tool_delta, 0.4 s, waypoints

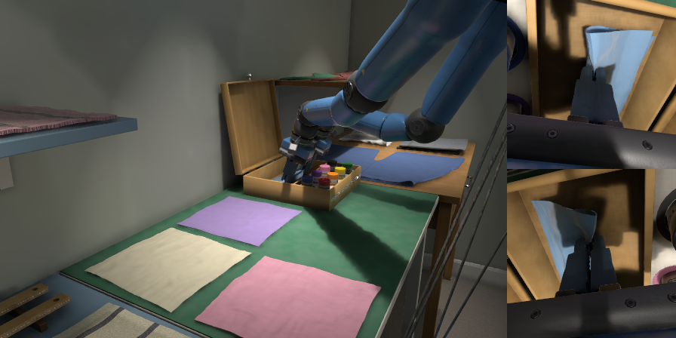R 179 374 1324, -29 94 17, 80 34 -50, 8. L 104 373 1202, -29 94 17, -80 -34 49, 2. Base. Camera 426, 0 27 96, 100 1 0

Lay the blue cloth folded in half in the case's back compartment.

R500515505494501500501 L501484506506500500498 B500500500
